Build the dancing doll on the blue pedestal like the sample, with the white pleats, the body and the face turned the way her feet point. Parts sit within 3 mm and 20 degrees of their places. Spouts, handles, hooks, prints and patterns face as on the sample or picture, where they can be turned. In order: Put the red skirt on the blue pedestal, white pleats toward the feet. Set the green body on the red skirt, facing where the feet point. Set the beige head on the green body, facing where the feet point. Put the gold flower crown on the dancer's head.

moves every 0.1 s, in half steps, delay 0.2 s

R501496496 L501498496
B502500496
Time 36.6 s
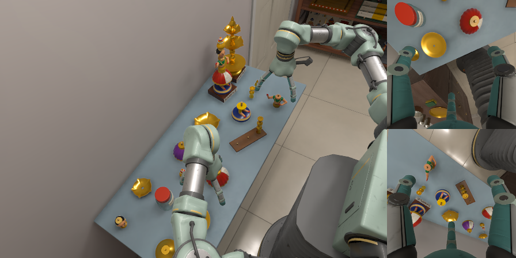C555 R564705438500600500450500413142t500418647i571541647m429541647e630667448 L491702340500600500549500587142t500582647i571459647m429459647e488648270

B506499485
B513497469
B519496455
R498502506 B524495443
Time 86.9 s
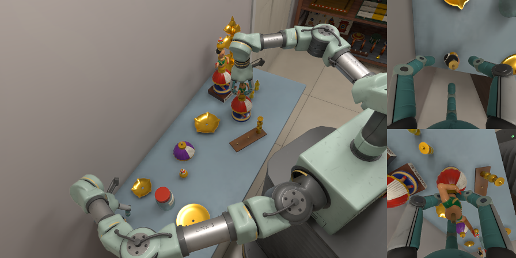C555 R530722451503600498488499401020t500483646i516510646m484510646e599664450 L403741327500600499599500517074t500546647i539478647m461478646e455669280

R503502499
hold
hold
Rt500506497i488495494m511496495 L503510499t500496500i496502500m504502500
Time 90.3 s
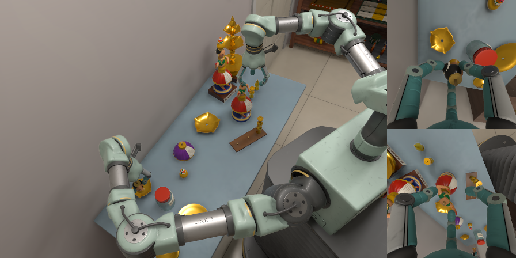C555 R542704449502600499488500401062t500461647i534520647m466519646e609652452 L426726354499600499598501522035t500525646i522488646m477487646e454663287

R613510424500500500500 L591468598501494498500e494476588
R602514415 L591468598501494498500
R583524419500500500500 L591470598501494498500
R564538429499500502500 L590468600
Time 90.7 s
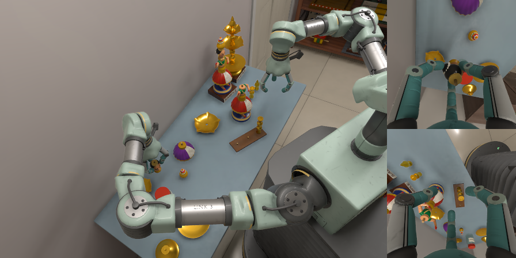C555 R563706438501600500488500401062t500461647i534520647m466519646e628655456 L442721371500600499597500525035t500525646i522488646m477487646e452658300

R541546451 L590468600500496500500
R524546473 L590468600500494500500
R511530489 L590468600
L590468600500494500500
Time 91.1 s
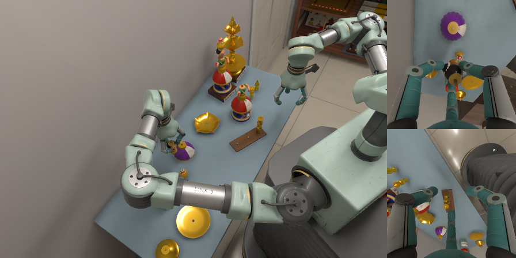C555 R573712427500600500488500401062t500461647i534520647m466519646e636661457 L458716389500600499596500527035t500525646i522488646m477487646e453654316

L591468598
L591468598502494501500
R501498498 L591468598
L589470597502494501500
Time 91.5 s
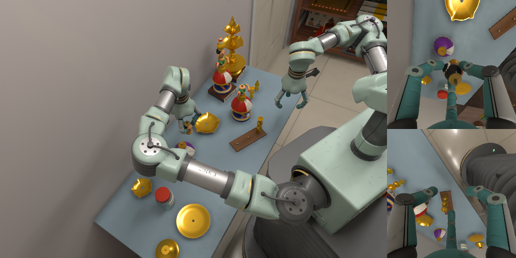C555 R574716426500600500488500401062t500461647i534520647m466519646e636664457 L474711406500600498595501531035t500525646i522488646m477487646e458650335

L589470597
L591468596501494498500
L594468595i492504497m510506496
L595468593500494500500
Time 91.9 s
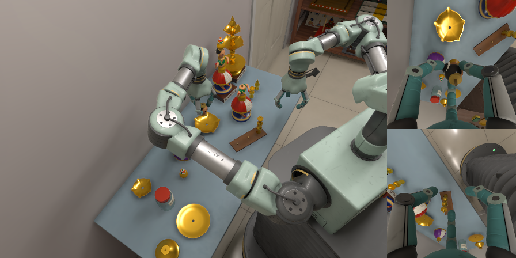C555 R574716426500600500488500401062t500461647i534520647m466519646e636664457 L489706423500600499594501534035t500525646i522488646m477487646e468647354

L595468591502494501500
L597468587
L600468580502496501500
L602472570502496501500
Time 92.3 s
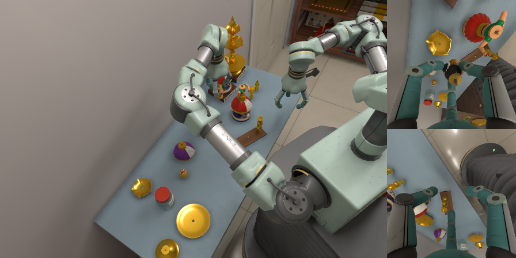C555 R574716427500600500488500401062t500461647i534520647m466519646e636664457 L506701440500600499593500537035t500525646i521487646m477487646e483644371

L596480546
L583490524
L555508507
L530522499
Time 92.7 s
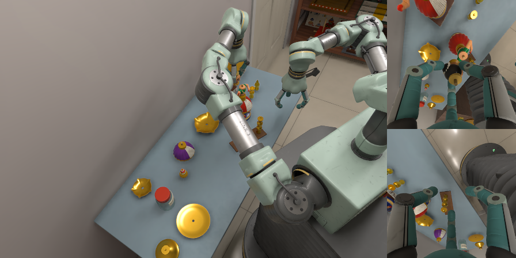C555 R574716427500600500488500401062t500461647i534520647m466519646e636664457 L523697452500600499592501539035t500525646i521487646m477487646e501642383

L510522495
L504512495
hold
hold
